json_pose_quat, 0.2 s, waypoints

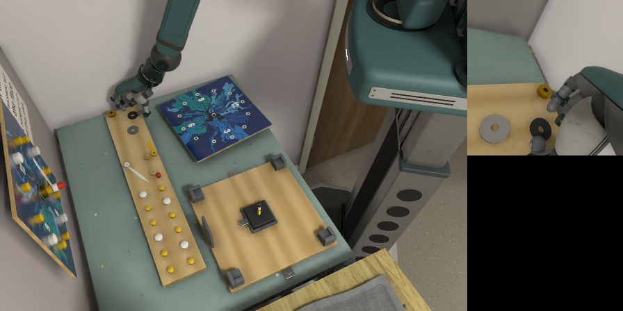R 689 56 26, 3 18 -98, 98 -19 0, 23, tips 16 20 106, 17 73 107, 6 43 74. Base. Camera 254 742 840, 12 -59 -80, -98 -19 -1
{"arm": {"position": [0.689, 0.056, 0.026], "rotation": [0.061, -0.769, -0.632, -0.072], "gripper": 0.023, "thumb": [0.016, 0.020, 0.106], "index": [0.017, 0.073, 0.107], "middle": [0.006, 0.043, 0.074]}, "base": [0.000, 0.000, 0.000]}

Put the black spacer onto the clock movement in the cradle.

{"arm": {"position": [0.695, 0.051, 0.022], "rotation": [0.058, -0.769, -0.633, -0.070], "thumb": [0.016, 0.020, 0.107], "index": [0.017, 0.074, 0.107]}}
